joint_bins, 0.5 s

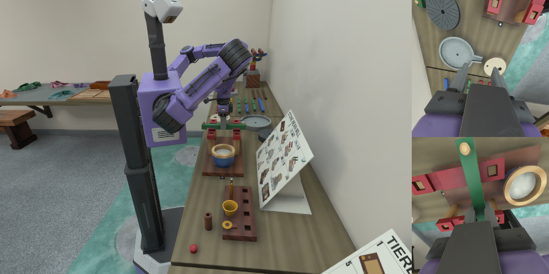R joints 133 9 61 118 -38 -67 122, 345 21 949, 0 0 -100, -28 -96 0, 22. L joints 129 55 67 101 -29 -117 -23, 500 263 1082, 0 0 -100, -97 25 0, 54. Torso joints 726. Base. Camera 93 -964 1434, 14 87 -47, 98 -18 -4

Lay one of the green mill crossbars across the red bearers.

123 122 120 128 115 141 130 0 128 128 128 128 128 128 128 146 128 128 128 128
